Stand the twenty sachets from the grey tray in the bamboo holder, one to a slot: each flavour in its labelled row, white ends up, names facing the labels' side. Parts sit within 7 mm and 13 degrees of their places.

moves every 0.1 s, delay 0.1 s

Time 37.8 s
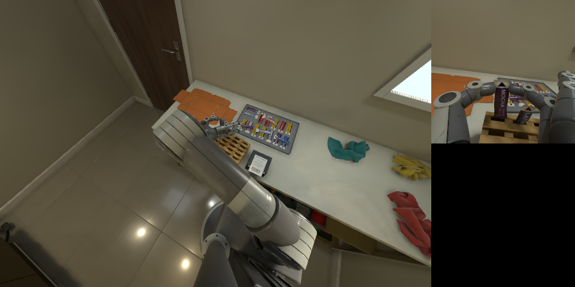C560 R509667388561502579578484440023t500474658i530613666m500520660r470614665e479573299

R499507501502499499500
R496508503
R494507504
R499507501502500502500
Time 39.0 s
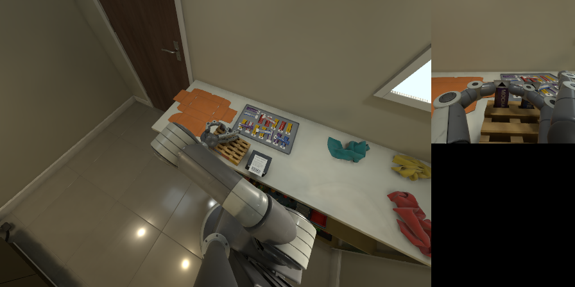C560 R511678387560499580580500440023t500474658i530613666m500520660r470614665e473585299

hold
Rt500501499m500499500r500499501
Rr500499500
R499500498t500499500m500501500r500500499
R498498496t500497500m500502500r500501499
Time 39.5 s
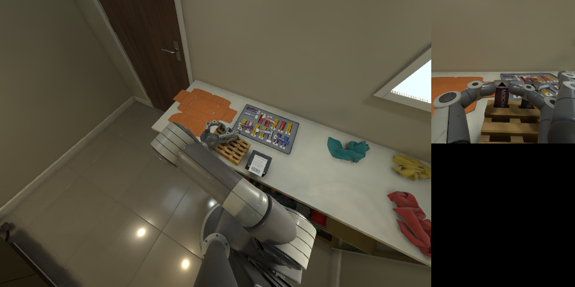C560 R511678386560500580580500440023t500474658i530613666m500520660r470613666e473585299

R497493494t500496501m500504500
R500484492t500495500i500504497m500507500r500504498e504484496
R507478492499500501500t500497500i500507494r500507495
R528480498495501504500t500499500i500508493r500507494
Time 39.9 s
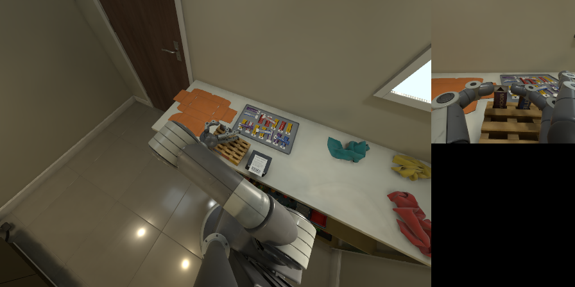C560 R511672383560500580580500440033t500470658i530617664m500526660r470618663e475578297

R548487504490502508500i500507494r500506495
R554494508486501515500i500505496
R551499508484500521500r500502498
R549501507483500523500
